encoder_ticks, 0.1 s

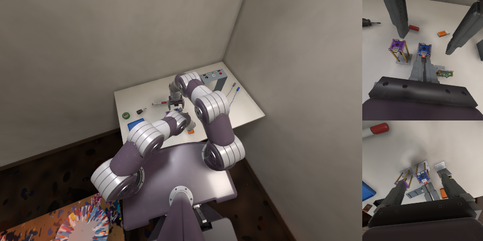R joints -10 56 38 51 1 37 -164, 517 -103 126, -3 1 -100, -10 -99 0, 94. L joints -54 72 41 46 84 -47 147, 474 -109 86, 77 17 -61, 15 -98 -9, 10. Torso joints 884. Camera 4 -17 939, 43 -11 -90, -24 -97 0
1929,2680,2483,2630,2059,2467,179,94,1429,2864,2515,2574,3008,1509,3722,10,884

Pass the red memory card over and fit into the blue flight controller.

1929,2681,2482,2629,2059,2468,179,94,1434,2870,2509,2569,3007,1511,3716,7,883
